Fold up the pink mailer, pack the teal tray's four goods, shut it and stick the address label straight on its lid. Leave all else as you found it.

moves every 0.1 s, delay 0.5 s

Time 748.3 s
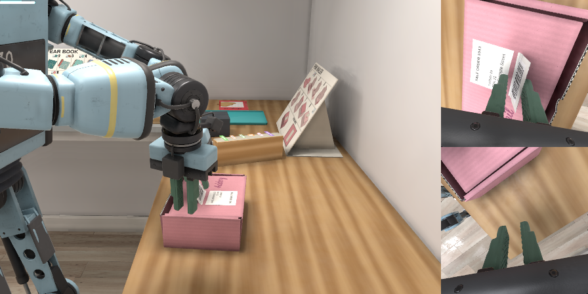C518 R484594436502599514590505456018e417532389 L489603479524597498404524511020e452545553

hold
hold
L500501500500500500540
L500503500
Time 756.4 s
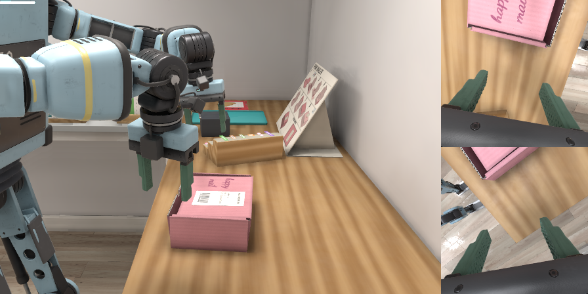C518 R476584432502599514590505456071e411527381 L493584526514599498402514511074e450536595

done
